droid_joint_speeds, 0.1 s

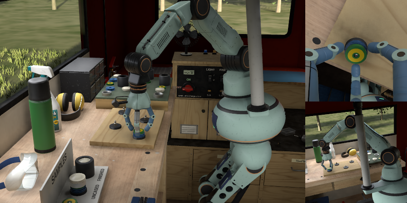R joints -49 39 83 -8 53 141, 371 433 56, 1 0 -100, 3 -100 0, 47, tips 0 -32 147, 27 16 147, -28 15 146. Torso joints 275. Base. Camera 184 1693 609, 10 -94 -33, -99 -11 0

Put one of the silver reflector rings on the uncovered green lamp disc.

[0.00, -0.02, 0.00, 0.00, 0.02, 0.00, 0.65, 0.000, 0.000, 0.000, 0.000, 0.000, 0.000, 0.000, 0.000, 0.000, 0.000, 0.000, 0.000, 0.00]
